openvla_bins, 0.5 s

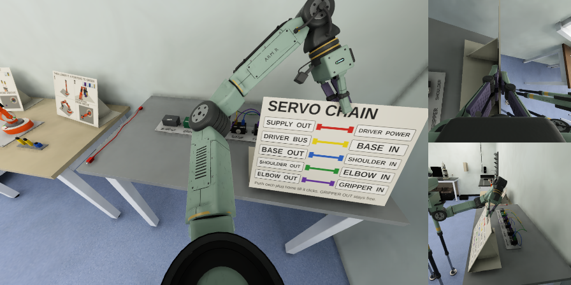R 357 -97 404, 47 87 16, -15 26 -95, 2. Base. Camera 502, 0 -72 -70

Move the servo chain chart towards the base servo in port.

33 117 142 128 128 127 1 128 128 128
